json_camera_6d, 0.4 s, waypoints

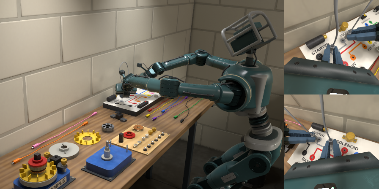R -71 -28 1896, -80 59 11, -11 -32 94, 11. L -111 3 1825, -24 35 90, 96 -3 26, 11. Base. Camera 1523, 6 -94 -34
{"right": {"position": [-0.071, -0.028, 1.896], "rotation": [-0.595, -0.736, -0.322, -0.108, -0.324, 0.940], "gripper": 0.011}, "left": {"position": [-0.111, 0.003, 1.825], "rotation": [-0.119, -0.935, 0.335, 0.964, -0.029, 0.263], "gripper": 0.011}, "base": [0.000, 0.000, 0.000]}

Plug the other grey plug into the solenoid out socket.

{"right": {"position": [-0.071, -0.015, 1.902], "rotation": [-0.592, -0.734, -0.333, -0.117, -0.331, 0.936], "gripper": 0.000}, "left": {"position": [-0.116, 0.009, 1.829], "rotation": [-0.114, -0.935, 0.336, 0.964, -0.023, 0.264], "gripper": 0.000}, "base": [-0.001, -0.001, 0.000]}
